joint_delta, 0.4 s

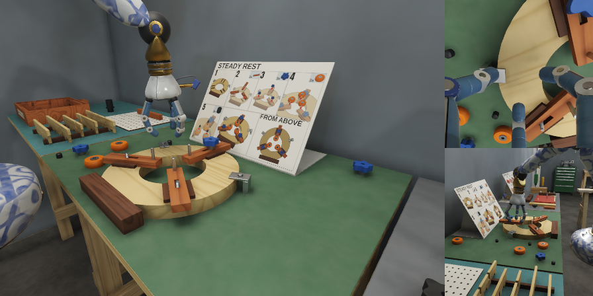R joints -25 32 -38 102 28 51 117, 535 -24 93, 7 3 -100, -80 -60 -7, 56, tips 0 -36 146, 31 18 147, -31 18 146. Torso joints 536. Base. Camera 188 -589 279, 66 67 -35, 71 -70 -1

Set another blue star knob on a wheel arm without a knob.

R444409556616443408333501t500500500i500500500m500500500 B500500500
